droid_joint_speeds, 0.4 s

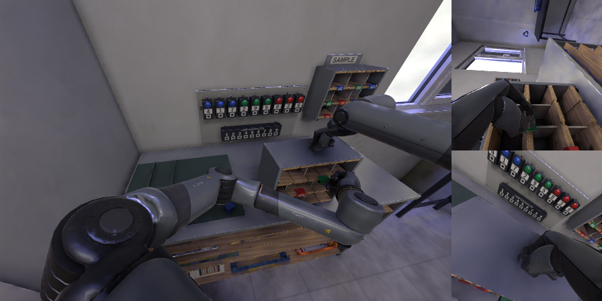R joints 101 32 -89 66 104 -56 15, 687 35 280, -14 -7 -99, 76 63 -15, 0, tips 37 65 99, 25 45 64, 6 40 65, -13 37 59. L joints 59 18 -72 87 -7 -86 40, 642 -41 202, 52 56 -64, -83 50 -24, 0, tips 19 -36 124, 24 -54 124, 6 -44 75, -13 -40 67. Torso joints 725. Base. Head 37 38. Camera 112 50 644, 64 47 -61, 60 -80 0

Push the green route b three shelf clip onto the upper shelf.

[0.00, 0.00, 0.00, -0.01, 0.00, 0.00, 0.00, 1.00, 0.000, -0.003, -0.001, 0.000, 0.000, 0.000, 0.000, 0.000, 0.000, 0.000, 0.000, 0.000, 0.00, 0.08, 0.03, -0.03, 0.02, 0.10, -0.02, 1.00, -0.003, -0.003, 0.000, -0.001, -0.004, 0.000, 0.000, 0.000, 0.000, 0.000, 0.000, 0.000, 0.001, 0.000, 0.000, 0.000, 0.00, 0.00]
